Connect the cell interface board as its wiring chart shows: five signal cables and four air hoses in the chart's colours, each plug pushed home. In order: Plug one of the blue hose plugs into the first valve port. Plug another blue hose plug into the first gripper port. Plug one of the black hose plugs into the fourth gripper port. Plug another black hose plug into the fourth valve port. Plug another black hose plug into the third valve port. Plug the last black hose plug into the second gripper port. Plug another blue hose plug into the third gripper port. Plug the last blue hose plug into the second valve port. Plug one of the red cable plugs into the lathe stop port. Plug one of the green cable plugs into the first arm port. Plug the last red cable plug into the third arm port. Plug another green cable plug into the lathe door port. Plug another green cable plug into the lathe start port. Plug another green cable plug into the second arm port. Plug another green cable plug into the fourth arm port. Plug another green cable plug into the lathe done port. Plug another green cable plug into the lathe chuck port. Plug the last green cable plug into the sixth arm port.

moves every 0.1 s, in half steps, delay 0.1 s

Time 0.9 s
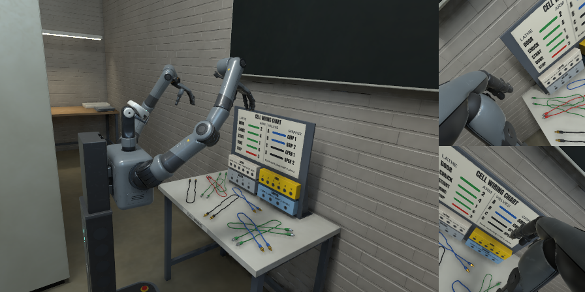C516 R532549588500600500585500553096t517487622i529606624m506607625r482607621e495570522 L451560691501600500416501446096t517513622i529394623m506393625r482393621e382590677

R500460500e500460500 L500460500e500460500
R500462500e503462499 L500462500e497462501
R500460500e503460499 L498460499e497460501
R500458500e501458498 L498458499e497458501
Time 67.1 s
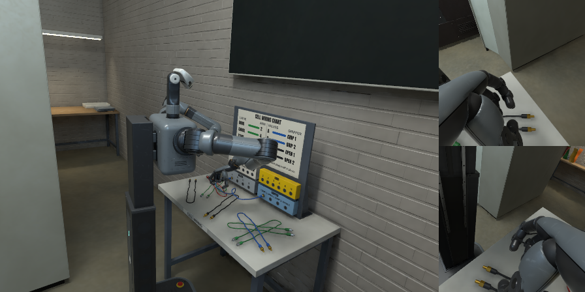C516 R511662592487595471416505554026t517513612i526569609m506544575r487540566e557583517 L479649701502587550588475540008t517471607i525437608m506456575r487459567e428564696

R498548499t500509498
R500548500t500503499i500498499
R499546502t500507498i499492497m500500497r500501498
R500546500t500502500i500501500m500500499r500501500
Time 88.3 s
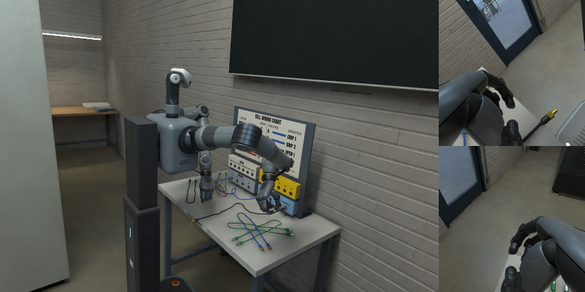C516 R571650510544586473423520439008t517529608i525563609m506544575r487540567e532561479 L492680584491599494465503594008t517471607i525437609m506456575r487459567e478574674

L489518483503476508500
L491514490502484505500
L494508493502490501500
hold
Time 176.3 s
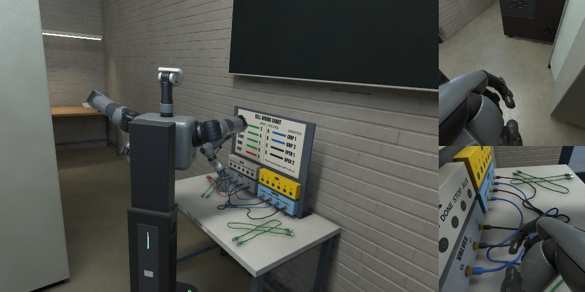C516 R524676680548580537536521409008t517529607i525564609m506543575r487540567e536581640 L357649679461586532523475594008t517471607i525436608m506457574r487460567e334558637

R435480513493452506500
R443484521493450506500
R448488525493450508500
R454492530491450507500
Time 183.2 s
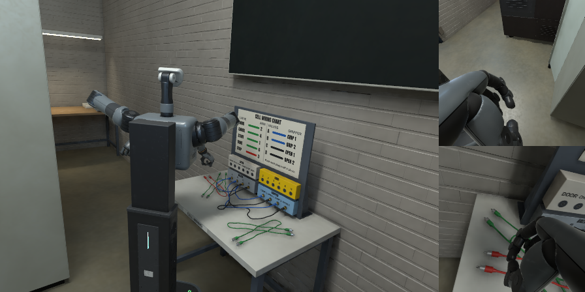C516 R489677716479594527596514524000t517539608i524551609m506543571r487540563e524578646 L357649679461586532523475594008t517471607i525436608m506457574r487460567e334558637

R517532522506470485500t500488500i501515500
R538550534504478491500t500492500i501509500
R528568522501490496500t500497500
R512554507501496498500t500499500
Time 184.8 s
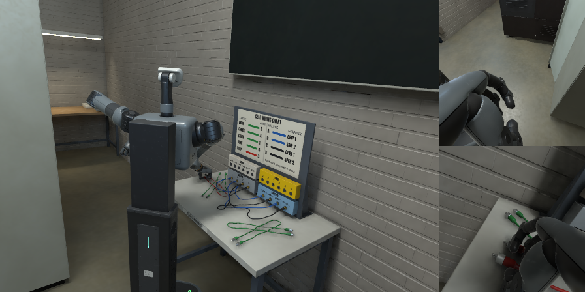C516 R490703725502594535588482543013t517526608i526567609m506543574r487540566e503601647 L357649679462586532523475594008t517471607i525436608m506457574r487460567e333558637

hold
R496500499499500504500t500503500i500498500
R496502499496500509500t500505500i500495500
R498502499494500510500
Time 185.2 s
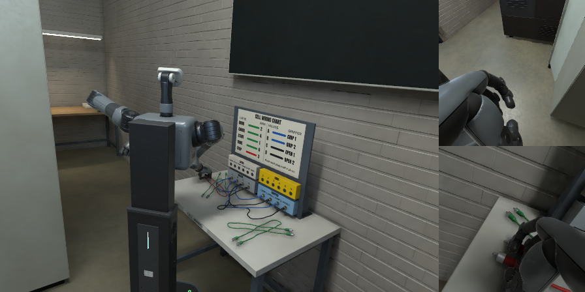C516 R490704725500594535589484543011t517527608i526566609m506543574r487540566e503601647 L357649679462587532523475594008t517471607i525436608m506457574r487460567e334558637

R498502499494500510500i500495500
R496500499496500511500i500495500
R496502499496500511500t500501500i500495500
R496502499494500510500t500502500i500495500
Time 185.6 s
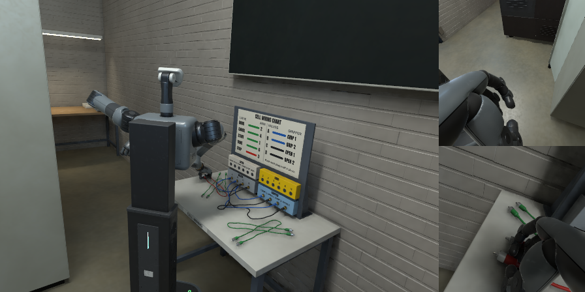C516 R489704724493595531590493544004t517531608i525559609m506543574r487540566e506600647 L357649679462587532523475594008t517471607i525436608m506457574r487460567e334558637

R497502497494500510500t500503500i500495500
R497502497496500511500t500504500i500495500
R496502499496500511500t501503498i500497498r500500499
Rt501504498i500497497m500500498r500500498
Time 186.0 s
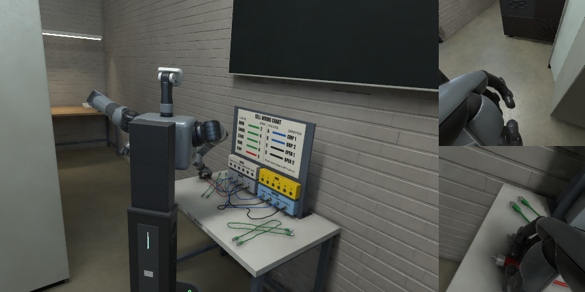C516 R488705724485595527590502544000t517533608i525556610m506543574r487540566e509600647 L357649679462586532523475594008t517471607i525436608m506457574r487460567e334558637

Rt501506497i500494496m500500497r500500497
Rt501507498i499493497m500500497r500500497
Rt501507497i499492496m500500497r500500497
Rt502508497m500500497r500500497
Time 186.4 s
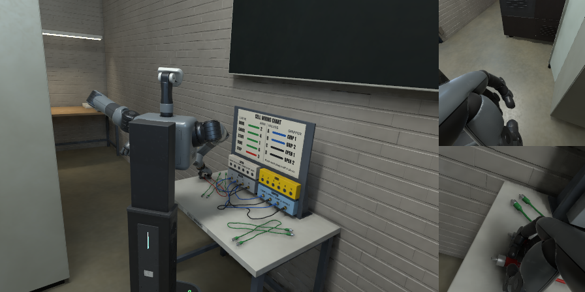C516 R487705724483595526590504544000t517533608i525555609m506544571r487540563e510600647 L357649679462587532523475594008t517471607i525436608m506457574r487460567e334558637

Rt502509496i499492495m500500497r500500497
Ri499491495m500500497
Rt502510495i499490494m500500497r500501498
hold
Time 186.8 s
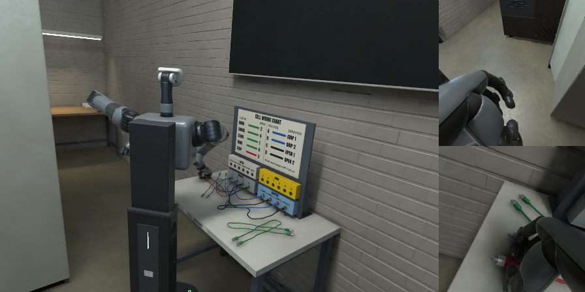C516 R488705724483595527590504544000t516533608i525555609m506544567r487540560e510600647 L357649679462587532523475594008t517471607i525436608m506457574r487460567e334558637

R500496500m500500497r500501498
R501480498
R501460498
R502438501m500501499r500501499
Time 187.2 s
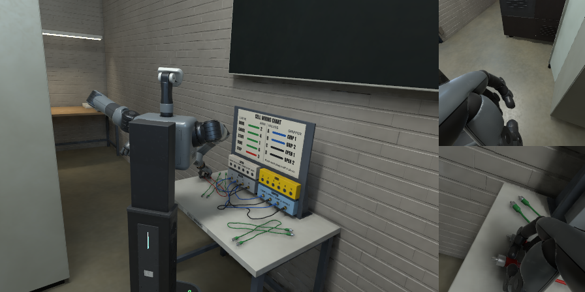C516 R488702724483595527590504544000t516533608i525555609m506544564r487542558e511598647 L357649679462587532523475594008t517471607i525436608m506457574r487460567e334558637

R501426498
R503418493497504501500t503511495i499489493r500501499
R507418481497512501500t503513494i499488492
R512418464498522499500t504515493i499486490
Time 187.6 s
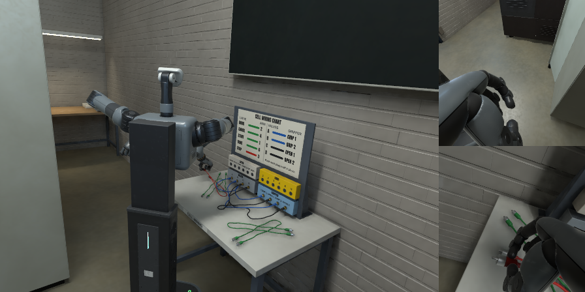C516 R488686722484595527591504541000t516533608i525555609m506545563r486543557e517586648 L357649679462587532523475594008t517471607i525436608m506457574r487460567e334558637

R519422445498530499500i499485490
R524430428498540499500t504516492i499485489
R528438416498548499500t504517492i499484489m500500501r500500501
R532442412499552497500t504517491i499484488
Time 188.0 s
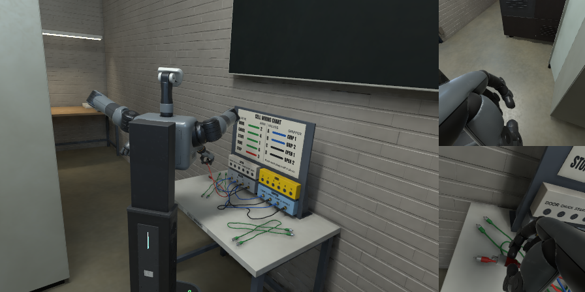C516 R492670709491595530598504517000t516533608i525555609m506545563r486543556e524573645 L357649679462587532523475594008t517471607i525436608m506457574r487460567e334558637

R536448413499552497500t504518491i499483488
R539454414496552499500i499483487
R542460418496554499500
R549468422496554499500t505519490i499482486
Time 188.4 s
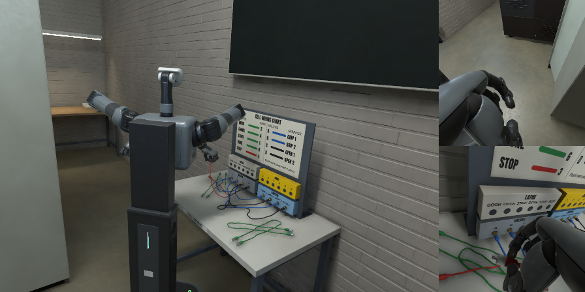C516 R501658691503595531598504479000t516534608i525555610m506545564r486543557e531565641 L357649679462587532523475594008t517471607i525436608m506457574r487460567e334558637

R554474426498554499500e539484472
R559482431498554499500e543486467
R566488435496554499500
R571494439496554499500
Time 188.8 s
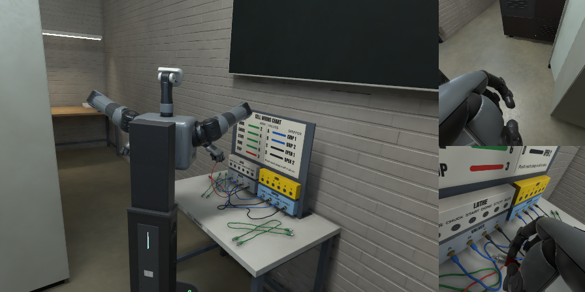C516 R513653675515595527582504443000t517534608i525555610m506545564r486543557e540561634 L357649679462587532523475594008t517471607i525436608m506457574r487460567e334558637

R574498443498554499500
R577504444498552499500t504518491m500500499r500500499
R577510450497550501500t504516492i499484488
R573522466497542501500t503512495i499488492m500501498r500501498
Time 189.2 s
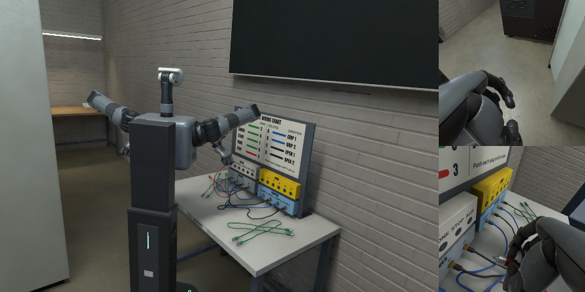C516 R529653662524595519554503416000t517534608i525555610m506545564r486543557e551562625 L357649679462587532523475594008t517471607i525436608m506457574r487460567e333558637

R566538485498530499500t503509496i499490493
R552548503499516497500t503511495i499488492
R537550516500506500500t504513494i499486491m500500501r500499501
R524544520t504515493i499485489
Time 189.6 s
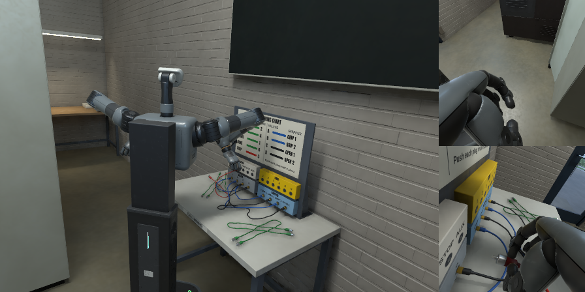C516 R542662659527595513536502407000t517534608i525555610m506546562r486544555e556566619 L357649679462586532523475594008t517471607i525436608m506457574r487460567e333558637

R518534515t504517491i499483487
R510518506t505519490i499482486
Rt505518490
Rt504514494i499486490m500500499r500501499
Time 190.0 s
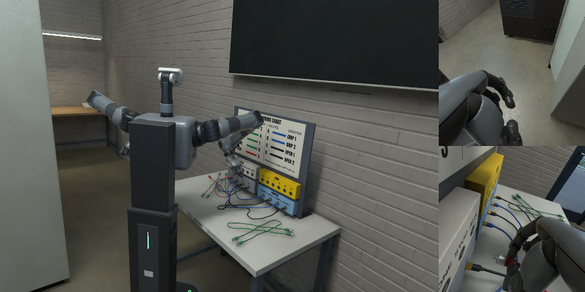C516 R546668662527596513536502407000t517534608i525555610m506545563r486543556e556571621 L357649679462587532523475594008t517471607i525436608m506457574r487460567e333558637

Rt503509496i499490493
hold
hold
R515502512499496502500m500500501r500499501
R530504522496490505500
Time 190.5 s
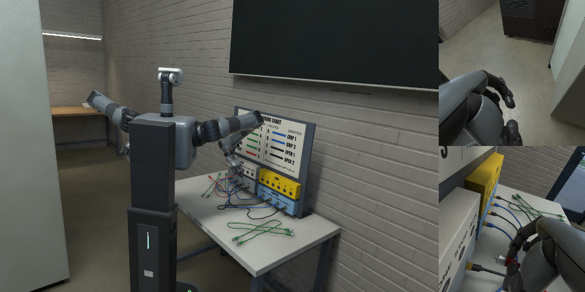C516 R546668662526596513537502407000t517533608i525555610m506545562r486544556e556571621 L357649679462587532523475594008t517471607i525436608m506457574r487460567e333558637

R536504524495488507500e496496505
R536504524495490507500e496498505
R528502522499494504500
R522500515
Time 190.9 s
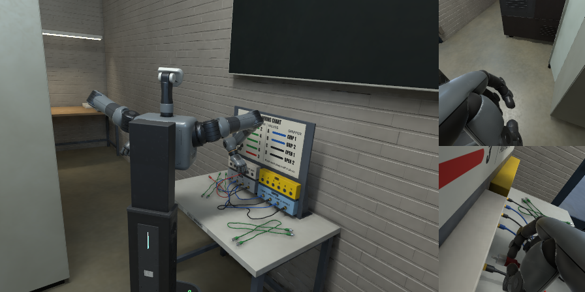C516 R553669668521597511543501410000t517533608i525555610m506545563r486543556e555570622 L357649679462586532523475594008t517471607i525436608m506457574r487460567e334558637

R512498509507504494500
R507496505514510486500t504510496i499488492
R505496504517514483500t505512495i499487491
R507496505519514484500t505514493i499485489
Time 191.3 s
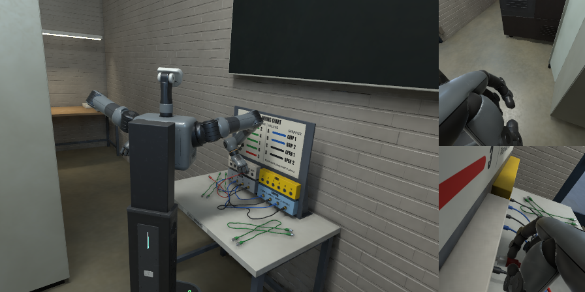C516 R555669669527595516540504408000t516534608i525555610m506546563r486543556e555571622 L357649679462587532523475594008t517471607i525436608m506457574r487460567e333558637

R507494505518514486500t506516492i499484488
R507492505518514488500t506518491i499482486
R507496505512508492500t507520489i499481484
hold
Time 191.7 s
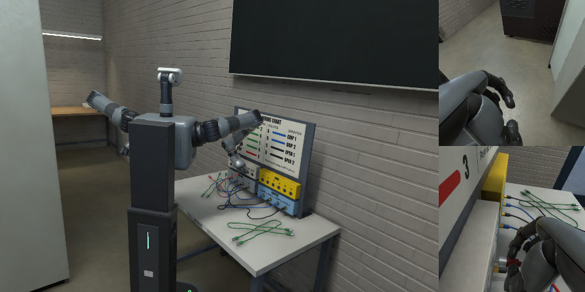C516 R555667669538589525532513406000t515534608i525555610m506546563r486543556e555570622 L357649679462587532523475594008t517471607i525436608m506457574r487460567e333558637

R507498505501502498500
Ri499481485
hold
R507500503
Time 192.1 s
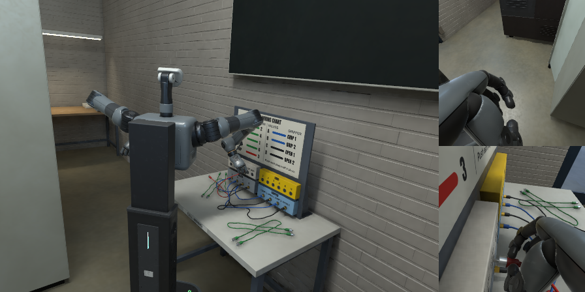C516 R555667669538589525531513406000t515534608i525555609m506546563r486543556e555570622 L357649679462587532523475594008t517471607i525436608m506457574r487460567e333558637

hold
R499502497494494504500
R489504489488490510500
R477504481484492513500t507518490i499482486
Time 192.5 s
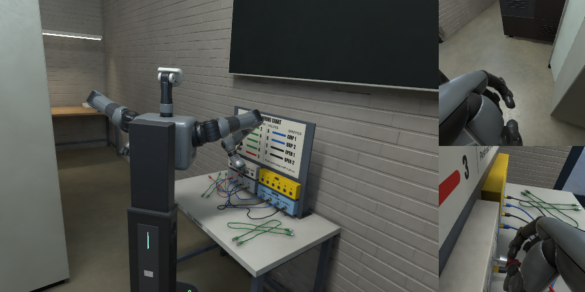C516 R554668669536590523534511406000t516534608i525555609m506546563r486543556e555570622 L357649679462587532523475594008t517471607i525436608m506457574r487460567e333558637

R471502476485494511500t505514493i499486489m500500499r500501499
R464498471486496508500t505509496i499489493
R464496471489500506500
R477496482
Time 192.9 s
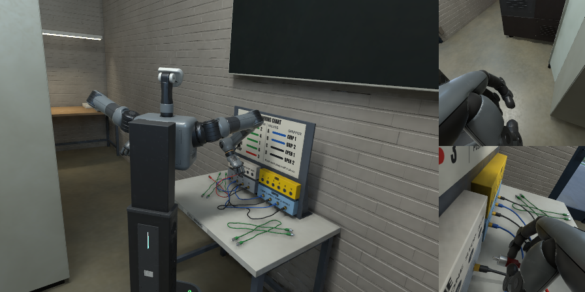C516 R547668663528595515537503407000t517533608i525555609m506546563r486544556e555570622 L357649679462586532523475594008t517471607i525436608m506457574r487460567e334558637

Rr500499501
hold
hold
R510502506497496501500
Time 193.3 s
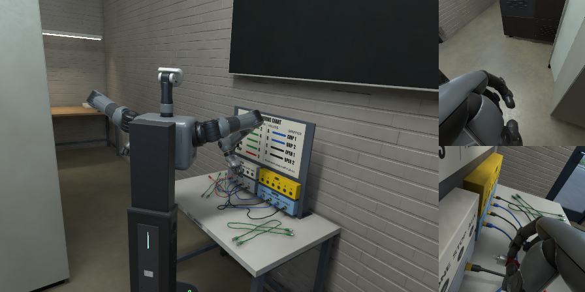C516 R545668662527595513536503407001t518533608i525555609m506545562r486543556e555570622 L357649679462586532523475594008t517471607i525436608m506457574r487460567e333558637

R518504513497492503500
R522504515499492504500
R524504516499492504500
R524504516499490504500
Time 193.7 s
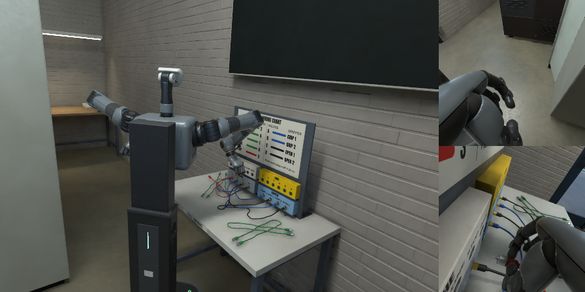C516 R549669664524596513541502409001t518533608i525555609m506545562r486543556e555570622 L357649679462587532523475594008t517471607i525436608m506457574r487460567e333558637

R520504514499490504500
R513502509
hold
hold
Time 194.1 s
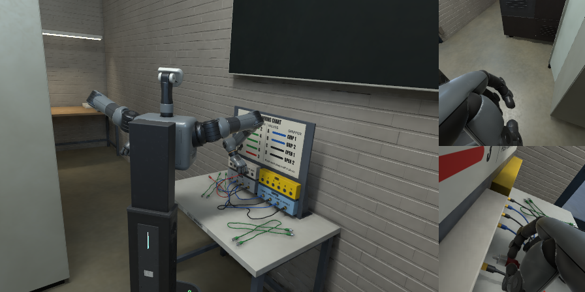C516 R553670667522597513545502411001t518533608i525555609m506545562r486543556e556571621 L357649679462586532523475594008t517471607i525436608m506457574r487460567e333558637

hold
hold
R507500505
R513498511
R515498512499498502500
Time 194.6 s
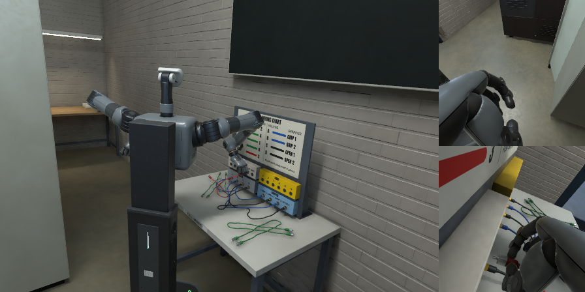C516 R554669668522597513545502411001t518533608i525555609m506545562r486543556e556571621 L357649679462586532523475594008t517471607i525436608m506457574r487460567e333558637

R512500509500500500500
R509500505507506494500t503510496i499488492m500500501
R504498506513512488500t503512494i499486490
R502496505516514487500t504514493i499485488
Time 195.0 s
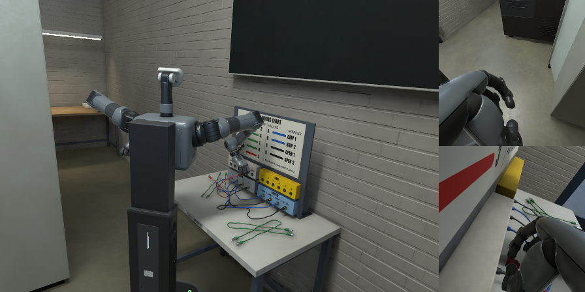C516 R556669669524596515543503410001t517533608i525555610m506545563r486543556e555571622 L357649679462586532523475594008t517471607i525436608m506457574r487460567e333558637

R501494503518516488500t504516492i499483487
R501490503518516486500t505518491i499482486
R501490503518514488500t506520489i499480484
R501490503512508492500
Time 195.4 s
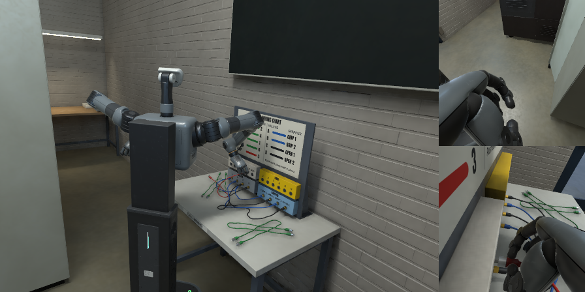C516 R556669669535591523533511406000t516534609i525555610m506545563r486543556e556571622 L357649679462586532523475594008t517471607i525436608m506457574r487460567e333558637

hold
hold
hold
R506494507
R509494510
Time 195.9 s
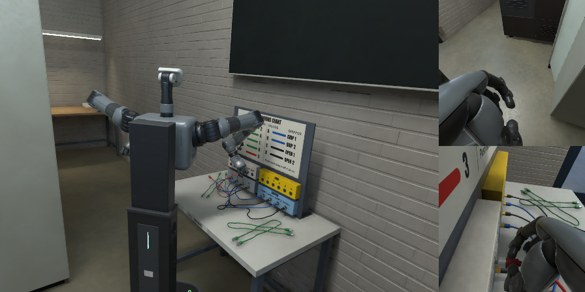C516 R556669669538589525531513406000t515534609i525555610m506545563r486543556e556571621 L357649679462586532523475594008t517471607i525436608m506457574r487460567e333558637

R512496513
R515496517
R516496519
R516498519t507520488i499481486
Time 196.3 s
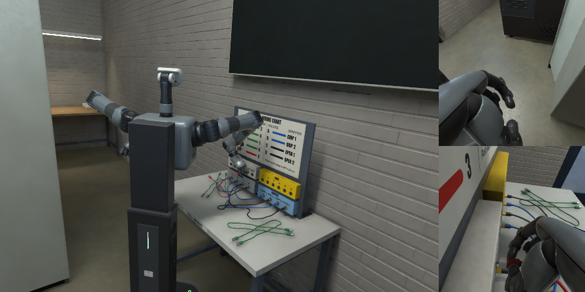C516 R556668670538589524531513406000t514534608i525555610m506545563r486543556e555571622 L357649679462587532523475594008t517471607i525436608m506457574r487460567e333558637

R514498518
hold
hold
hold
